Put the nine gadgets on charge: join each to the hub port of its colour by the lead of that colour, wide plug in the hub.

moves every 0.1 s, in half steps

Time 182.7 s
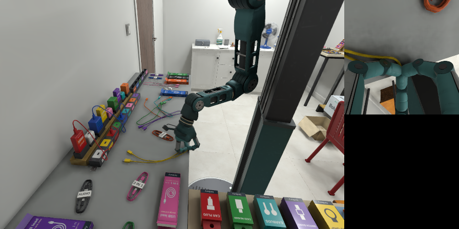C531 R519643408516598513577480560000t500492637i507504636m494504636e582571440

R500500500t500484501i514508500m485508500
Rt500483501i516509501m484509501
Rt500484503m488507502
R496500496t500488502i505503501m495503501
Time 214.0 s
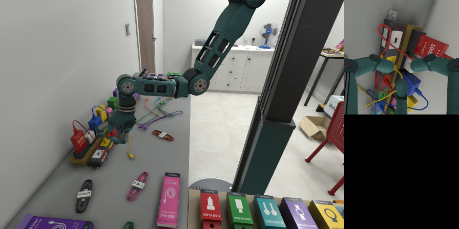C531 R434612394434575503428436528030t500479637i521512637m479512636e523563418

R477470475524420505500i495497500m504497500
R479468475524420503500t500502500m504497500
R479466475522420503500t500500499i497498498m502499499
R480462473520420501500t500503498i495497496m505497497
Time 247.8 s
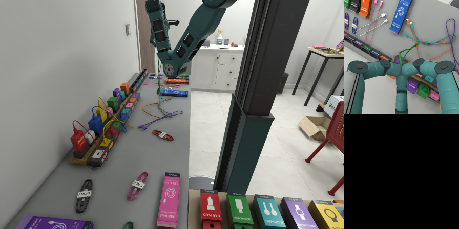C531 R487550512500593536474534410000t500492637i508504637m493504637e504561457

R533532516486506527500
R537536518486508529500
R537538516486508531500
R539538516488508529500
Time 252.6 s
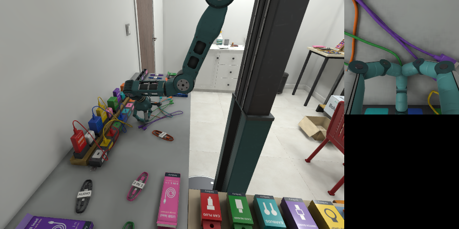C531 R462643464500600501440500420000t500492637i508504637m493504637e514569435

Rt500491499i505503498m494503499
Rt500484501i513507500m486508500
Rt500483502i514508501m485509501
Rt500489500
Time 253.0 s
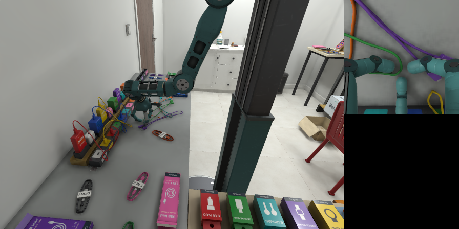C531 R462643464500600500440500420028t500477638i519511636m481511636e514569436

Rt500496499i505503500m495503500
hold
hold
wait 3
R500498502
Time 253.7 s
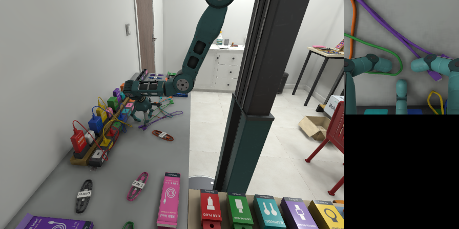C531 R462643464500600500440500420034t500475636i522513636m478513636e514569436

hold
R502500504
R504500504
R504500504
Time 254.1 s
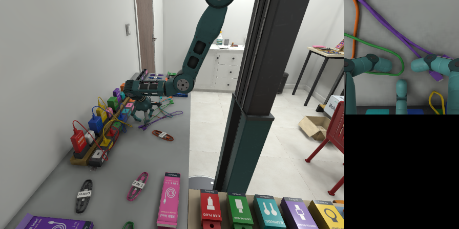C531 R462643465500600500440500420034t500475636i522513636m478513636e514569436

R502496504
R502490504
R502480502
R502472500t500504500i498499500m502499500
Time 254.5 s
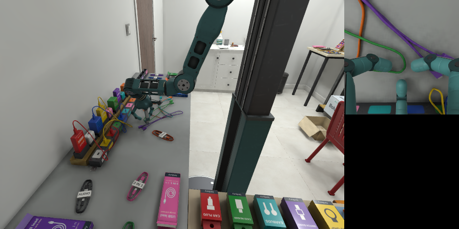C531 R463640466500600500440500420034t500475636i522513636m478513636e515570436

R500462500t500506500i496498500m504498500
R500458500
R500470500t500504500i496498500m504498500
Rt500499500i499499500m501499500
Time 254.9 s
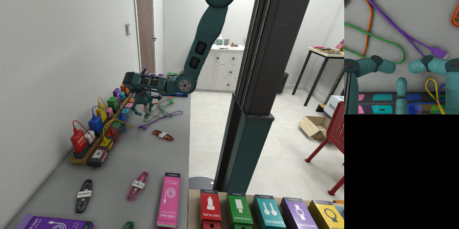C531 R463633465500600500440500420024t500481636i518510636m482510636e516570436

R500498500t500502498i496497497m504498497
Rt500499500i499500500m501500500
R502500502t500502499i496498498m504498498
R517498519500502496500t500500501i500500502m500500502
R536496542499506490500i500500501m499500501
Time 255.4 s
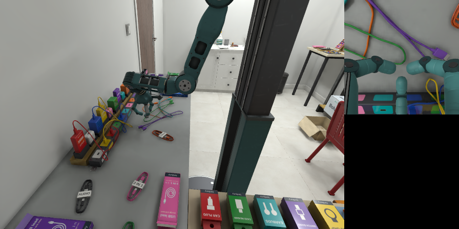C531 R464633467501600500440500420019t500481636i515509635m485509635e517570436

R560494569499510484500t500498501i502501501m498501501
R575494584497512482500i503502500m497501500
R583492591497512482500t500492500i508505500m493504500
R583492591497514482500t500498500i503502500m498501500
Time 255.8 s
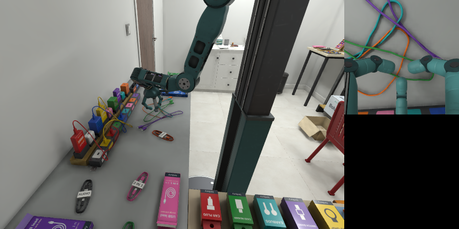C531 R478631482512599497434506425026t500478637i518511636m482511636e518570441

R584492593499514484500t500494500i506503501m494503501
R584494593499514488500t500499500i501501500m498501500
R586494593497512490500t500493500i506504500m493504500
R586494593498512492500t500491504i510506506m490506506
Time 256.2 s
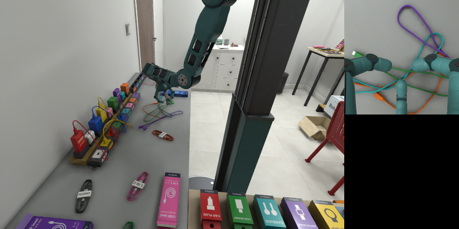C531 R496630501520598493428510432036t500473636i523513636m477513636e520569448

R586496595500510494500t500487511i514508514m486508514
R583498591502508496500t500488513
R568496574502506498500t500493509
R549496555502504498500
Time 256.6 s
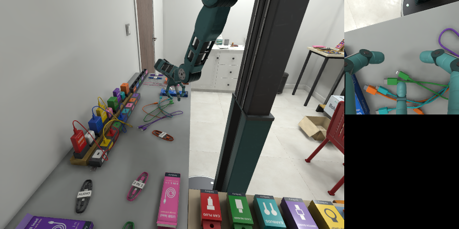C531 R513629519522597491424511436067t500459649i537521650m463521650e521567458

R526498531
hold
R500500500t500498500
hold
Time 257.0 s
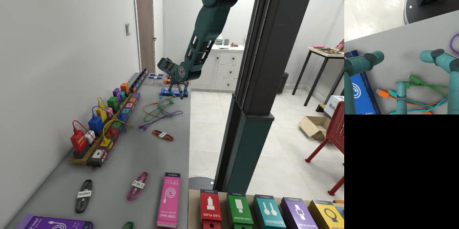C531 R516629523523597491423512437068t500459650i537521650m463521650e522566460

R500502498t500499500
R498518498
R498534498
R498536500
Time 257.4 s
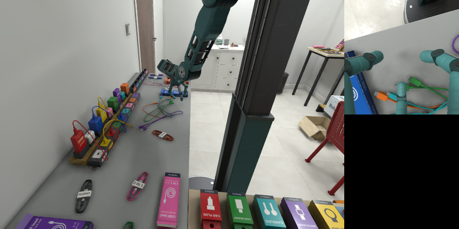C531 R516633523523597491423512437069t500458650i537521650m463521650e521566461

R498528500
R498518500
R498510498
R494504496
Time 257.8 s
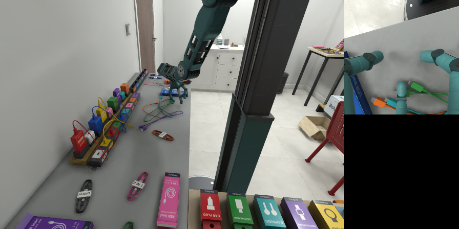C531 R516637523523597491423512437068t500458650i537521650m463521650e521565462

R490502495
R486502493
R483500491
R485500489
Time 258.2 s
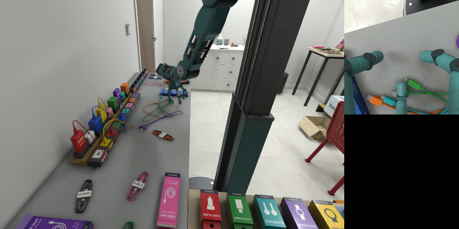C531 R513637522523597491423512437068t500458650i537521650m464521650e520565461

R489500489
R491500486
R491500486
R491500486
